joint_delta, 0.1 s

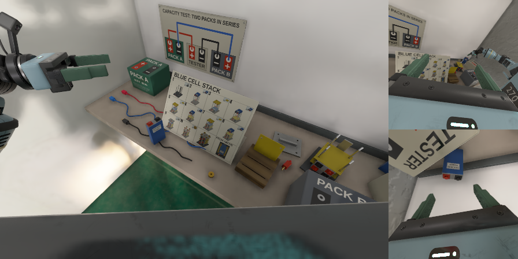R joints 111 97 -114 84 59 -54 38, 351 -789 215, 33 -50 -80, 65 73 -19, 93. L joints 43 46 -10 113 -66 58 -23, 455 192 455, 32 -94 -7, -92 -33 23, 110. Torso joints 513. Base. Camera 96 -3 635, 66 -2 -75, -4 -100 0

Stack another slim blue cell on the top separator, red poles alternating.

R480476466464491559624500 B500500500
